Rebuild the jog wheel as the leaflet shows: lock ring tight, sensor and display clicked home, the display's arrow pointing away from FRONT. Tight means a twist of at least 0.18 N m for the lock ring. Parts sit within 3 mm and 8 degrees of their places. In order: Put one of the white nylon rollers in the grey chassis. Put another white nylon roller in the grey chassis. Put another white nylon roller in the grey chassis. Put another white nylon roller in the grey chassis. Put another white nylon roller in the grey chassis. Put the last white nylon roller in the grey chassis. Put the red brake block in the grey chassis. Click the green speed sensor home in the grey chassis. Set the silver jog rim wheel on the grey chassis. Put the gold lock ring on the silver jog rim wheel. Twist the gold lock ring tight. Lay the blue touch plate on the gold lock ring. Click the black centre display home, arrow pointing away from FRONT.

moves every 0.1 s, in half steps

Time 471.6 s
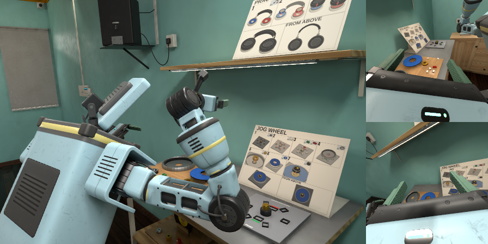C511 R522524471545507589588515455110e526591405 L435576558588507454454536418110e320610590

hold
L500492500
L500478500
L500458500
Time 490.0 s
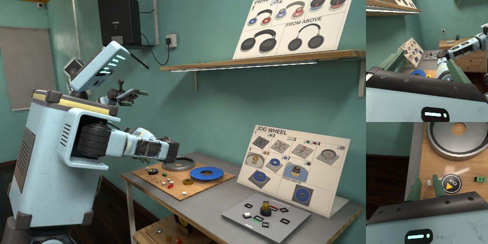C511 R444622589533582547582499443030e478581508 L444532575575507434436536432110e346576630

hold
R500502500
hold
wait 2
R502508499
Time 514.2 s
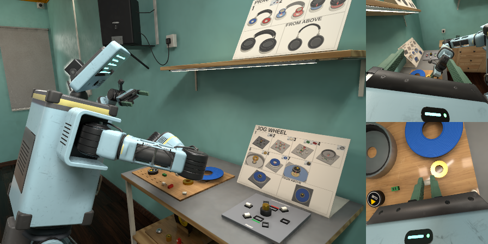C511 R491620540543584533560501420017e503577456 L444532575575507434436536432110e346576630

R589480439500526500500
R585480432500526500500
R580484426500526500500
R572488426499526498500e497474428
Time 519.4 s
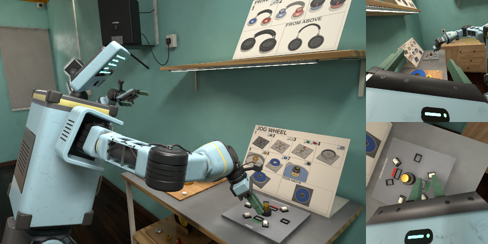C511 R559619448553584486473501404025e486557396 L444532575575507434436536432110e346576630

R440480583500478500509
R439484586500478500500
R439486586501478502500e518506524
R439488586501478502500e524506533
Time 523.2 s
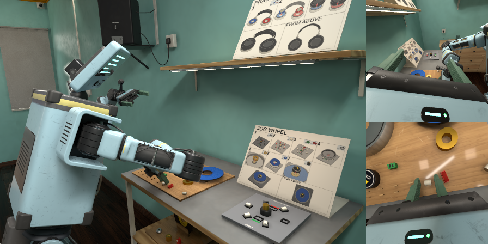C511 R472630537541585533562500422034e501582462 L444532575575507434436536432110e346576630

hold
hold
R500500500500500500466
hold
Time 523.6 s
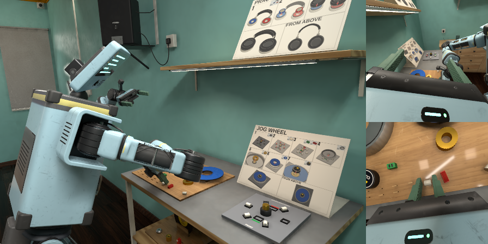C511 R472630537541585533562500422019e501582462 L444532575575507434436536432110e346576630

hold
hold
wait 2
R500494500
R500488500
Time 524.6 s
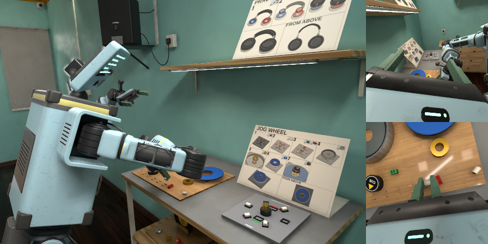C511 R477622534543585531558500419017e503579460 L444532575575507434436536432110e346576630

R577468458500522500500
R588472452500526500500
R592478447500526500500
R595484445500526500500
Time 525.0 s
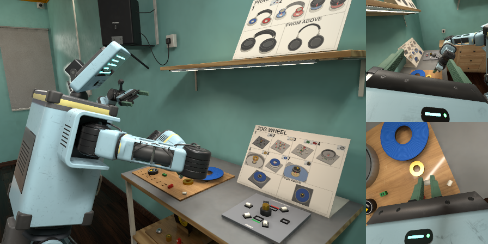C511 R495617523548585523542501409017e505572445 L444532575575507434436536432110e346576631

R595486445500528500500e497470430
R596488447499528498500e496470438
R594490448497526499500
R595492445498526501500
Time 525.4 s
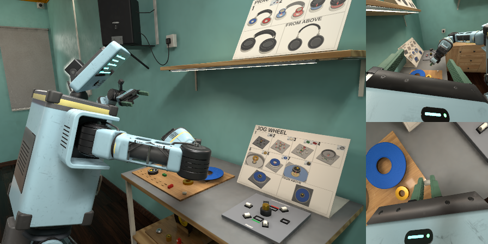C511 R516614512551585512523500403017e504567431 L444532575575507434436536432110e346576630

R595494445500528500500
R593498446502528499500
R593500446499526498500
R593502446499526498500e494486478
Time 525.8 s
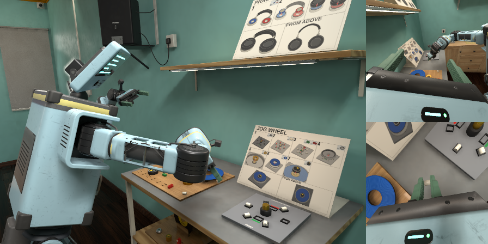C511 R536614500553585502503500400017e502564423 L444532575575507434436536432110e346576631

R593504446500528500500
R593506446500528500500
R592512447500526500500
R592516447499526498500
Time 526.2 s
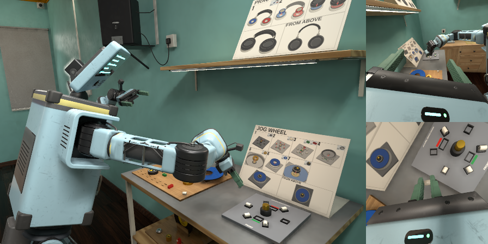C511 R556616488552585491483500402017e501563421 L444532575575507434436536432110e346576631

R585520451499524498500
R574522457500522500500
R555522468500518500500
R536520479499512498500
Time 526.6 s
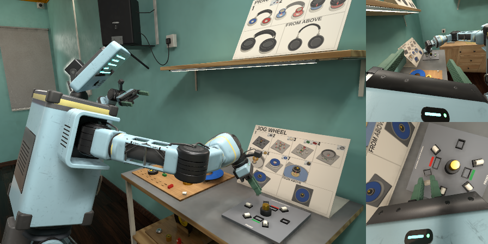C511 R571620479550585483468500405017e502565424 L444532575575507434436536432110e346576631

R518514492
R506510499
hold
hold
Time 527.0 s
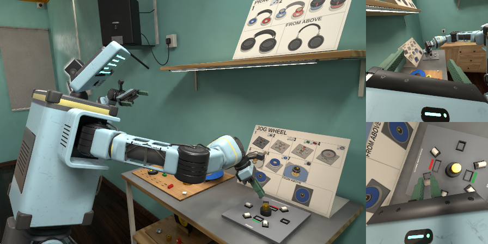C511 R572622478550585482467500406017e502566425 L444532575575507434436536432110e346576631

R498502501
hold
hold
hold
R506504499
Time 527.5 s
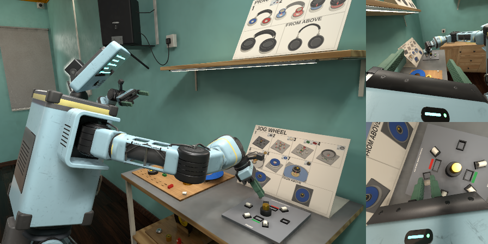C511 R572622478550585482467500406017e502566425 L444532575575507434436536432110e346576631

R514508496
R521514492
R523518491
R516518495
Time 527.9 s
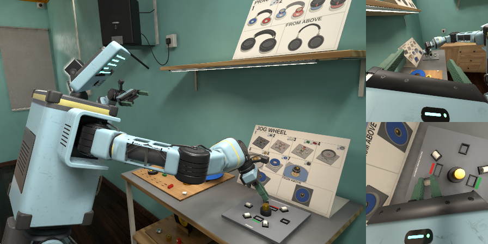C511 R576626477550585482467500406017e502567426 L444532575575507434436536432110e346576631

R508518498
R502514499
R500510500e501496502
hold
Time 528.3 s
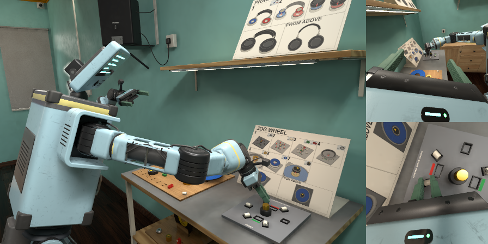C511 R577628476551584482467500406017e503567427 L444532575575507434436536432110e346576630

hold
R500506500501500502500
hold
R500506500501500502510
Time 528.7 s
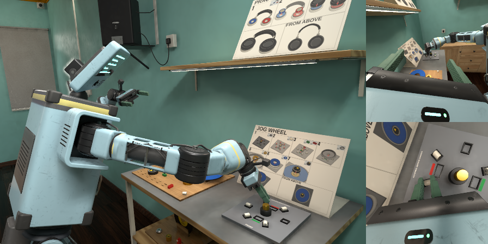C511 R577628476550585483467500406017e503567427 L444532575575507434436536432110e346576630

R500506500500500500508
hold
hold
R500498500
R500494500
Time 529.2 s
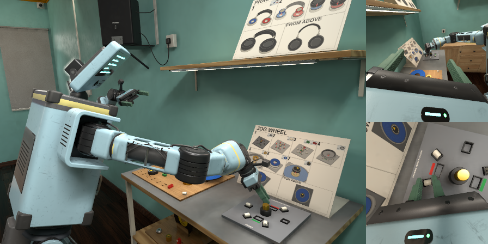C511 R577628476550585483467500406025e503567427 L444532575575507434436536432110e346576630

R500486500
R498476501
R495468503500496500500
R485466506500488500500
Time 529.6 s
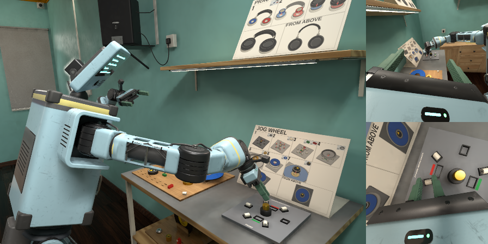C511 R576624477551585483468500405025e502566426 L444532575575507434436536432110e346576630

R472468512500482500500
R457472518500474500500
R449476523500466500509
R442482524500462500500
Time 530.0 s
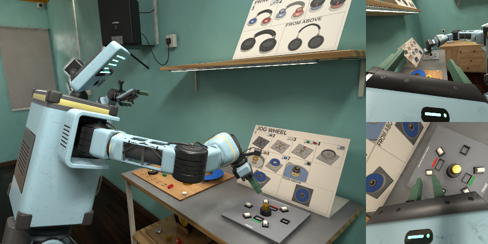C511 R568617481553584493487500401030e500563419 L444532575574507434436536432110e346576630

R441486525501462502500
R440488528501462502500
R440490528501462502500
R439492526498462501500
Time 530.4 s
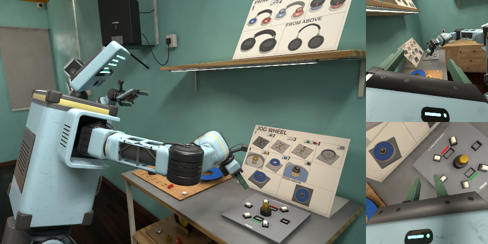C511 R555615486553585509515501401034e497561411 L444532575574507434436536432110e346576630

R436494525498462501500
R436496525501462502500
R436498525501462502500
R437498527500462500500
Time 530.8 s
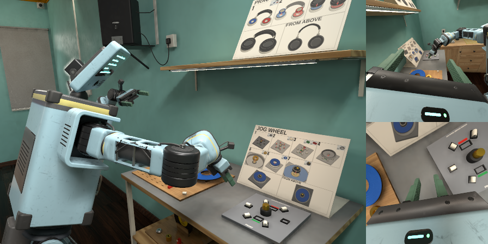C511 R541613492548585523542500409034e494560406 L444532575574507434436536432110e346576630

R437500527500464500500
R434502526499462503500
R433504525499462503500
R433504525500462500500e496492493
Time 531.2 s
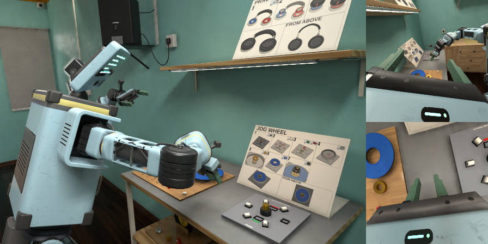C511 R527614498539585535566500425034e492559404 L444532575575507434436536432110e346576630

R436506525500462500500
R436508525500462500500
R433510525501462502500
R433514525499462503500
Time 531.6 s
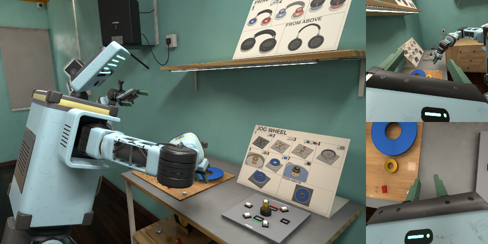C511 R513615503528585544584500446034e492559403 L444532575575507434436536432110e346576631

R437516523498462501500
R439520522500464500500
R440522521501464502500
R452524516501472502500
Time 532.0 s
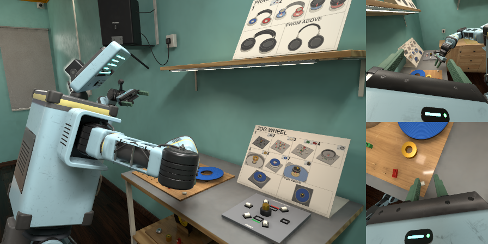C511 R500619508515585550596500471034e493561405 L444532575575507434436536432110e346576631

R469522511500480500500
R482516506
R494508501500496500500
R500504500
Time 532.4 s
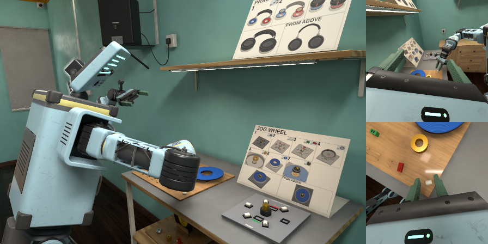C511 R495623510510585551598500480034e494563406 L444532575575507434436536432110e346576631

R502502499
hold
hold
R500508500500502500500
R502516499
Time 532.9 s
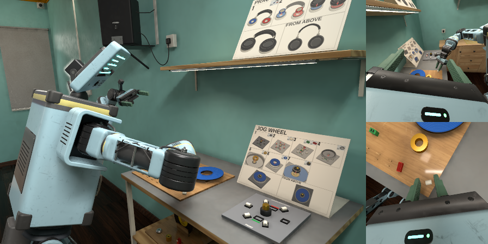C511 R496624510510585551598500480034e494563406 L444532575575507434436536432110e346576631

R502524499500502500500
R500528500
R498522501
R500516500
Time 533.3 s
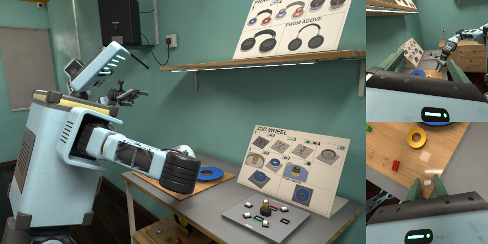C511 R496629510511585551598500479034e494565407 L444532575575507434436536432110e346576631

hold
hold
hold
R500500500500500500466
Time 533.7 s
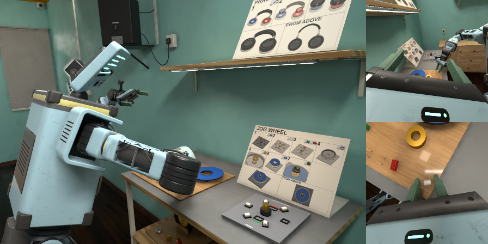C511 R496630510511585551598500479034e494565407 L444532575575507434436536432110e346576631

hold
hold
hold
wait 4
R500494500
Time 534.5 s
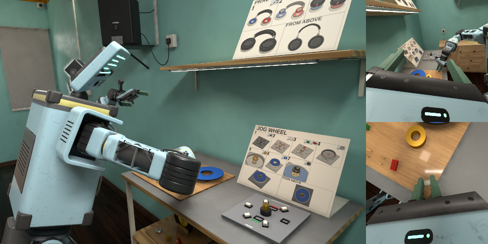C511 R496630510511585551598500479017e494565407 L444532575575507434436536432110e346576631

R500486500
R502474496500502500500
R507466489
R521462469500506500500
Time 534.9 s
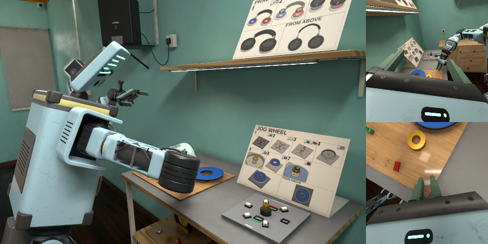C511 R496625509511585551598500478017e493563405 L444532575575507434436536432110e346576631

R539462447500512500500
R556468433498516501500
R570472425498518501500
R576480424500518500500
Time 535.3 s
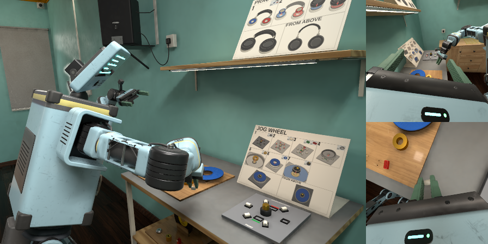C511 R508618495517586549595500467017e485556394 L444532575575507434436536432110e346576631

R580484426500518500500
R582488427500520500500
R585492428500520500500
R587496431500520500500
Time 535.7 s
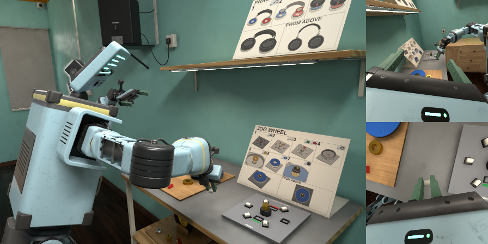C511 R525615479523585546589501454017e478551387 L444532575575507434436536432110e346576631

R588498433500518500500
R588500433499518498500
R591502433499520498500
R591506438500520500500
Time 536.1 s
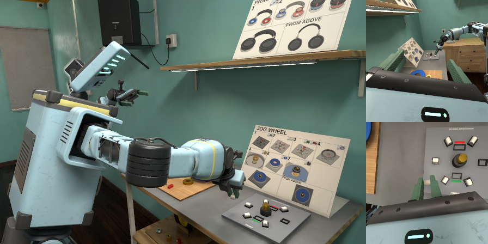C511 R544614464530585543582500442017e477550387 L444532575575507434436536432110e346576631

R592510440500518500500
R592512440499518498500
R592516444499520498500
R590520448500520500500
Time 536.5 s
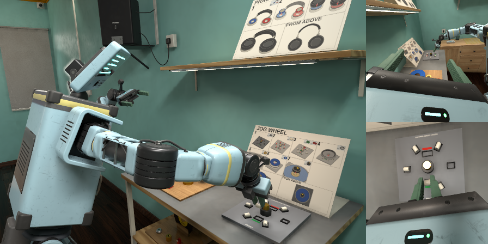C511 R564617451536585538573500432017e481553390 L444532575575507434436536432110e346576631

R582524455500518500500e532518532
R563524468499514498500e530514531
R543518482499508498500e521508525
R519516489
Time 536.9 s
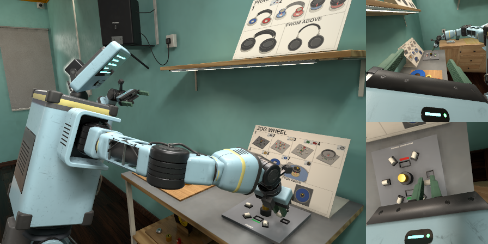C511 R578622444539585535566501425017e487556397 L444532575575507434436536432110e346576630

R507508496
hold
R501502502
hold
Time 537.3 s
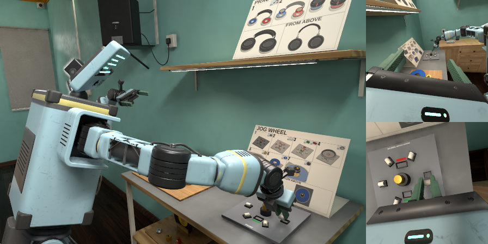C511 R579623443539585534565500424017e488557398 L444532575575507434436536432110e346576630

hold
hold
R505502504500502500500
R512506509
R518510515
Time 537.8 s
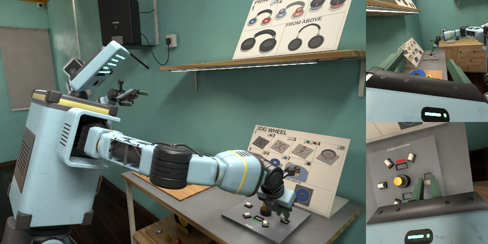C511 R580623444540585534565500424017e489557399 L444532575575507434436536432110e346576630

R521514516500502500500
R516516512
R507516505
R502512499
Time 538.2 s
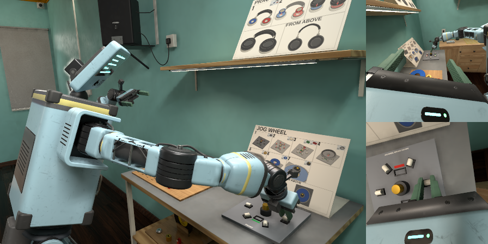C511 R583627447540585534564500423017e492559403 L444532575575507434436536432110e346576630

R500508500
R500504500
hold
hold
R500502500500500500510
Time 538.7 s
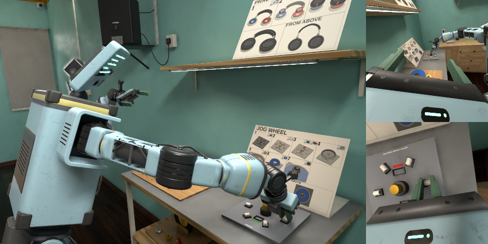C511 R583627446540585534564500423017e492560403 L444532575575507434436536432110e346576630

R500502500500500500508
hold
hold
R500496500
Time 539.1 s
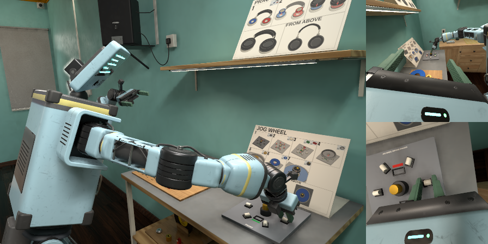C511 R583628446540585534564500423025e492560403 L444532575575507434436536432110e346576630

R500490500
R501480502
R499470505
R495460519
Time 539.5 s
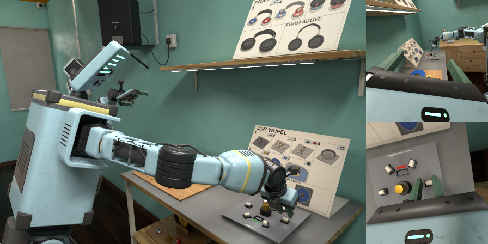C511 R583623447540585534564500423025e491559402 L444532575575507434436536432110e346576630

R488454539
R475454561500498500500
R460458574500496500500
R444466579500496500503
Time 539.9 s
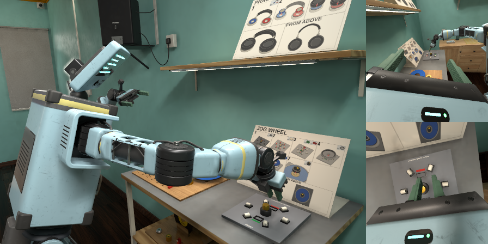C511 R576614461539585535566500425025e491556401 L444532575575507434436536432110e346576630

R431474577500496500500
R426480571500496500500
R420486569500494500500
R416492567
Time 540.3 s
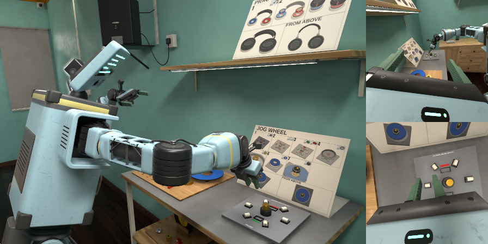C511 R560610477538585536568500427028e489555399 L444532575574507434436536432110e346576630

R413498565500496500500
R413500562500496500500
R411500561500494500500
R411502561e510500510
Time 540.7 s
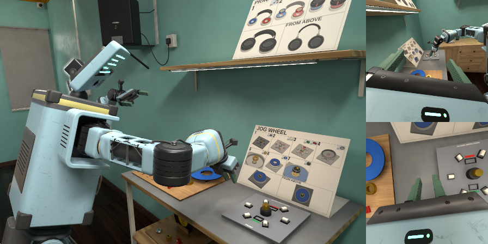C511 R541610490538585537570500429028e490556400 L444532575575507434436536432110e346576630

R410506559501496502500e514500517
R411508558500496500500
R410508557500496500500
R406512557500494500500
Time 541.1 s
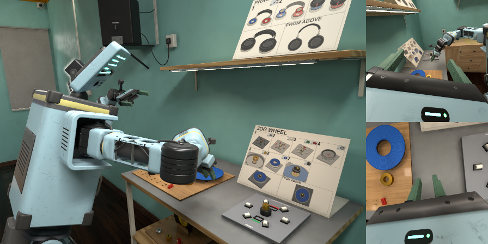C511 R522611503536585538572500431028e494557405 L444532575575507434436536432110e346576631

R408512556
R408516556501496502500
R409516555501496502500
R409518555500494500500e528526576
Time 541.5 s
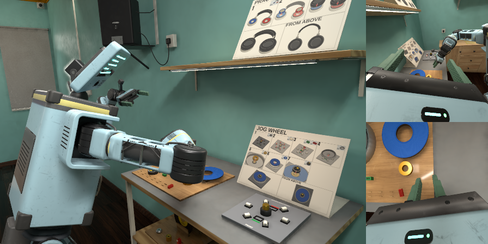C511 R502615515535585539575500433028e500562417 L444532575575507434436536432110e346576631

R410520557e529530585
R414522555500496500500e523534591
R421528551501496502500e514538589
R439522542
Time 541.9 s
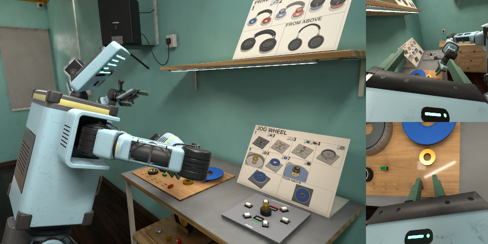C511 R484620526534585540577500436028e504569436 L444532575575507434436536432110e346576631

R457522530500498500500
R475518517500498500500
R490512506
R498506501
